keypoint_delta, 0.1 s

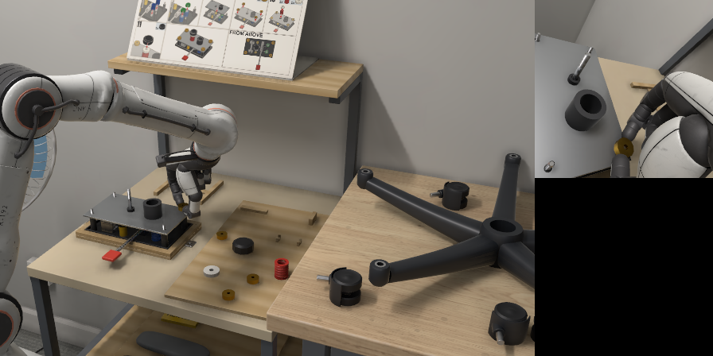R -187 729 1322, -3 100 4, -47 -5 88, 9, tips 24 44 155, 25 87 156, 9 62 91, -14 58 81, -31 59 74. Base. Camera 785, 0 44 90, 100 -1 0

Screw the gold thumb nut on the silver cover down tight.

R500500500496500509504501492t500504499i501497499m500502498r500502499l500500499 B500500500
